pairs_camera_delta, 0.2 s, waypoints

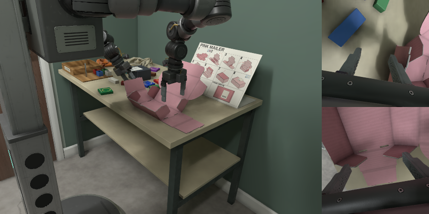R 57 -52 1095, -4 90 44, 74 -27 62, 109. L -163 -138 1357, 53 78 34, 62 -8 -78, 58. Base. Camera 521, 3 -91 -42

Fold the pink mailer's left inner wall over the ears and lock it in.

R: position x=+5 y=+2 z=-3 rotation rx=-0.4 ry=+0.1 rz=-0.5 | L: position x=+0 y=+0 z=-1 rotation rx=+0.0 ry=+0.0 rz=-0.1 | base forward=+0 left=+0 turn_left=+0.0
